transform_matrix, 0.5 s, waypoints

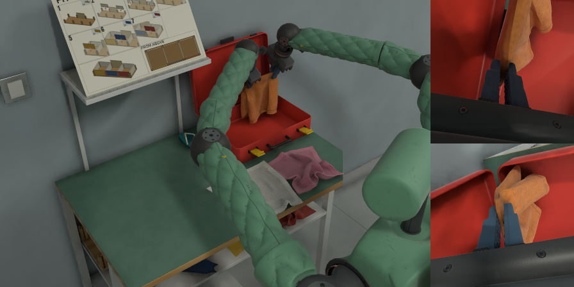R 1020 -392 987, 38 1 -92, -92 -1 -38, 7. L 1020 -270 986, 37 -30 -88, -92 -1 -39, 8. Camera -408 791 1978, 69 -43 -58, -55 -83 -3
right matrix: 0.013 -0.924 0.382 1.020 -1.000 -0.011 0.007 -0.392 -0.002 -0.382 -0.924 0.987; gripper: 0.007
left matrix: -0.112 -0.922 0.369 1.020 -0.952 -0.006 -0.305 -0.270 0.283 -0.386 -0.878 0.986; gripper: 0.008

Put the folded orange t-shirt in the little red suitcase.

right matrix: 0.009 -0.959 0.284 0.904 -1.000 -0.008 0.006 -0.392 -0.003 -0.284 -0.959 0.895; gripper: 0.004
left matrix: -0.074 -0.960 0.270 0.903 -0.952 -0.012 -0.305 -0.271 0.296 -0.280 -0.913 0.895
